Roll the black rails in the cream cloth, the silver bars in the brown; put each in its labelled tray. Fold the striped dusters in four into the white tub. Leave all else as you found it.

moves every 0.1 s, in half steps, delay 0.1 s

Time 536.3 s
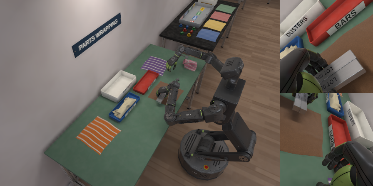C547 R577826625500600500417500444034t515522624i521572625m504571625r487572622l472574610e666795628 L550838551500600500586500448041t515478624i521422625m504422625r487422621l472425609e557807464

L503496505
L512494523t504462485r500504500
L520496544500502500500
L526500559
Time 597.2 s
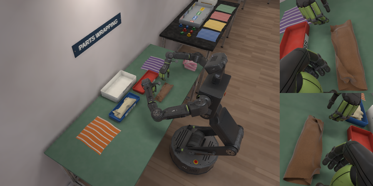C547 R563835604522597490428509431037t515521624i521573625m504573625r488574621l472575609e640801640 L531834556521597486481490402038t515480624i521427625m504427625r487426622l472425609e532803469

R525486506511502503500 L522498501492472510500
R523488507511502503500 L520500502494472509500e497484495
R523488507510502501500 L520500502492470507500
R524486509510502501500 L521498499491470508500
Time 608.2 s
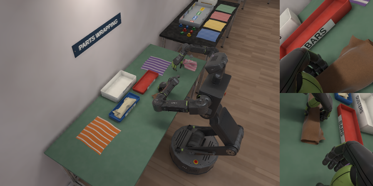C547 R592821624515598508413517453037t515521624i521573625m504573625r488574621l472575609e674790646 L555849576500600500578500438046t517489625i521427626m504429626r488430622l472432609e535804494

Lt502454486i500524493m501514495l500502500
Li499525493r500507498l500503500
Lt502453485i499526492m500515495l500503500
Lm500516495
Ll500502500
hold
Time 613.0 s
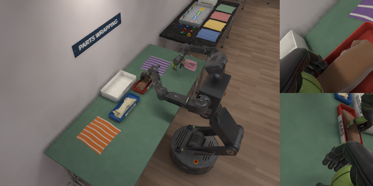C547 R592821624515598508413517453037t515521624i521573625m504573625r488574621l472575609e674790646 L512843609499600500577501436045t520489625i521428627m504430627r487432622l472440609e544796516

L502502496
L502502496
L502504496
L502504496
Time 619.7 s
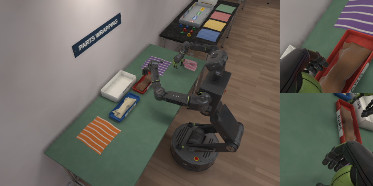C547 R595821634515598508414518453037t515521624i521573625m504573625r488574621l472575609e678790657 L521821603506600493555491417066t515494625i521412626m504413625r487413621l473411609e539788512

B512447500
B513444500
B514442499
B514441499
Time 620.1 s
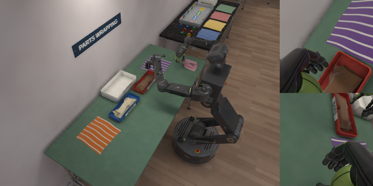C547 R604821660515598508413517453037t515521624i521573625m504573625r488574621l472575609e688790685 L529821629505600493555491417066t515494625i521412626m504413625r487413621l473411609e548788541

B513442499
B512444500
B512448500
B511453500
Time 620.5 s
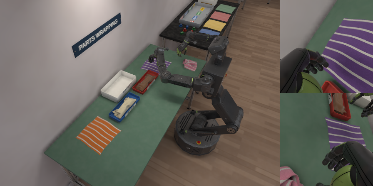C547 R611822682515599508413517453037t515521624i521573625m504573625r488574621l472575609e694790704 L537821652505600493555491417066t515494625i521412626m504413625r487413621l473411609e554788559

B510459499
B508466499
B506475500
B503484500
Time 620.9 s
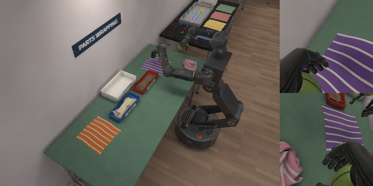C547 R618822702515599508413517453037t515521624i521573625m504573625r488574621l472575609e701790724 L543821672505600493555491417066t515494625i521412626m504413625r487413621l473411609e561788580

B501493500
hold
hold
hold
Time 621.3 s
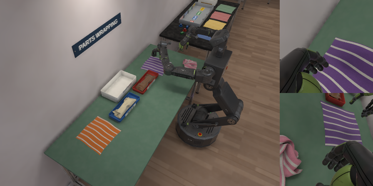C547 R619821704515598508413517453037t515521624i521573625m504573625r488574621l472575609e701790726 L544821674505600493555491417066t515494625i521412626m504413625r487413621l473411609e561788581

hold
hold
hold
hold
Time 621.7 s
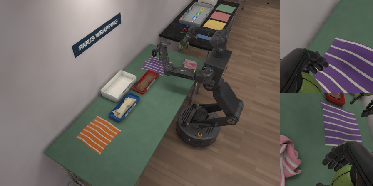C547 R619821704515598508413517453037t515521624i521573625m504573625r488574621l472575609e702790726 L544821674505600493555491417066t515494625i521412626m504413625r487413621l473411609e562788582

hold
hold
hold
Lt500501500i500498500m500503499
Lt500506500i498493500m500520492r500512498l500504501
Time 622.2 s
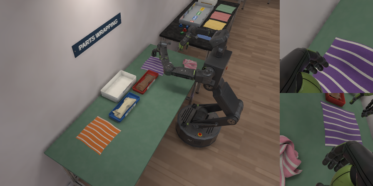C547 R619821704515598508413517453037t515521624i521573625m504573625r488574621l472575609e702790726 L544821674505600493555491417066t515494625i521412626m504413625r487413621l473411609e562788582

Lt500513500i496487500m501537475r501536484l503527499
Lt500516498i495485498m502537459r502546459l507548481
Lt500513498i496490498m502523459r502532452l506545458
Lr502513465l504522454
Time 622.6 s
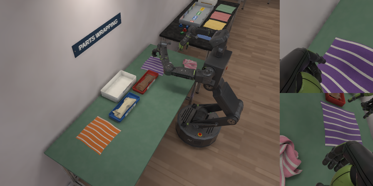C547 R619821704515598508413517453037t515521624i521573625m504573625r488574621l472575609e702790726 L544821674505600493555491417067t515507624i517398625m505452592r489455594l476450601e562788582

Li499497499r501502486l500503470
Lm500501497r500500497l500498491
Lr500500498l501500498
Rt500498501i500503501m500498499 Lr500499496l500500498
Rt500489502i498513502m501485490r500490496l501497500 Ll500500498
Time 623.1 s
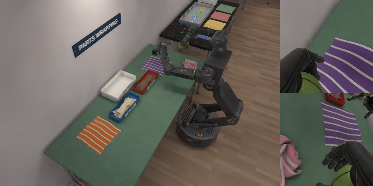C547 R619821704515598508413517453037t515521624i521573625m504573625r488574621l472575609e702790726 L544821674505600493555491417072t515513623i515395624m506457575r490460570l479461562e562788582

Rt500478501i496524501m502472471r501476482l504479493 Lr500500498
Rt501472499i495527498m502475459r502467458l507465475 Ll500500499
Rt500477497i496519496m502486464r502477453l505469458
Rr501491465l503485461
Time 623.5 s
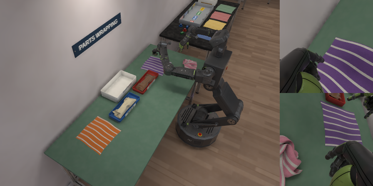C547 R619821704515598508413517453055t515501626i518597627m505546598r489548602l476554601e702790726 L544821674505600493555491417072t515513623i515395624m506457575r490460567l479461560e562788582

Rm500498492l500497478
Rm500500495
Rt500503501i499497500r500501498l500501496 Lt500496501i500503501
R488498496498506501500t500511501i499489500 L499498494502498499500t500488502i500511502
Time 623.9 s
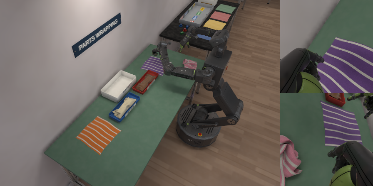C547 R619821704515598508413517453069t515488623i515601625m506542577r490539567l478538563e702790726 L544821674505600493555491417072t515513623i515395624m506457575r490460566l479461560e562788582

R471498494495514503500t500511501i500490500 L496498490503494498500t500489501i500511501
R451498493490520504500t500513500 L493500488506490499500t500487500i500513500
R438500491489526505500t500511500i500492499 L492500486508488498500t500490500i500511500
R433502490490530506500t500513500i500489500 L491502485510488496500t500488500i500512500
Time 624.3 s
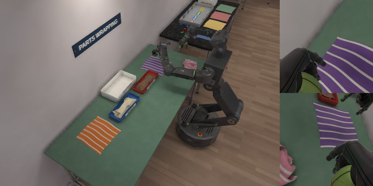C547 R613821703514599502409514461052t515500624i515590626m506543575r490540566l478539560e697791726 L543821673507600495558493419053t515500624i515407625m506457575r490460566l479461560e561789580

R433504490490530506500t500513500i500488500 L491504485510488496500t500486500i500513500
R434504491488530507500t500511500i500489500 L491506485509486495500t500488500i500511500
R434506491488530507500t500509500i500495500 L491506485509486495500t500490500i500505500
R435508490488530507500t500502500i500496500 L491508485510488496500t500498500i500504500
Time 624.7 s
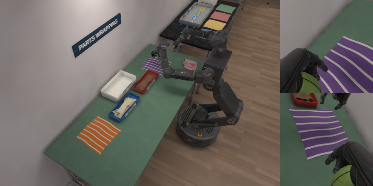C547 R597823701509599491402508482030t515515624i515577626m506543575r490540566l478539560e687793726 L541823670510599503566496425030t515485624i515423625m506457575r490460566l479461560e560791575

R435510490490530506500t500502500 L492510486510488496500t500498500
R437512489490530506500t500499500i500498500 L489512486510486496500i500504500r500500499
R437512489488530507500t501506499i501493499m500500499r500500499l501500498 L490512487508486498500t501487497i501515497m500500498r500499498l500499498
R438514491490530506500t500502500i500498500m500501500r500499500l501500499 L492516486507486496500t500496499i500505499m500499500r500499500l500499500
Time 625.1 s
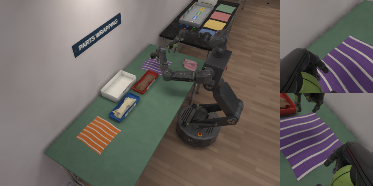C547 R582825699502598480400503505025t515518624i515574626m506543574r490540566l478539560e678796724 L539825668512599511573499432024t515481625i515426625m506457575r490460566l479461560e559795570

R438518491491530505500i500501500e454508486 L492518486509486495500t500501500i499497500
R437530489495528503500r500500501e452512483 L490530487507486496500r500500501l500500501
R437542489498528504500e450518479 L488540488507486496500
R439556488498528504500 L489552490507484496500
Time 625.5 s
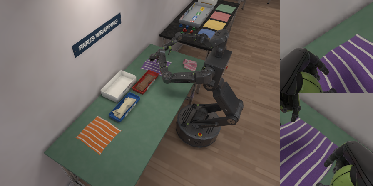C547 R566832697493596474404501529023t515520624i515573625m506544574r490540566l479539559e665800720 L536831666514597519581500441021t515478624i515428625m506456574r490459566l478460560e559800565

R442564489498528501500 L490558492507484496500
R453558491498524501500 L493552493505486497500
R466540495499516503500 L494538494503490498500e504516495
R485522498501508502500 L500518496
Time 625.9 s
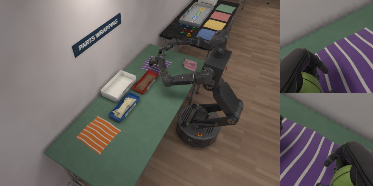C547 R554845695487596474411501546023t515520624i515573625m506544574r490540566l479539559e656806714 L534843664515596525587500450023t515479624i515427625m506456574r490459566l478460560e560807563

R496506498 L501502497
hold
L502498499
hold
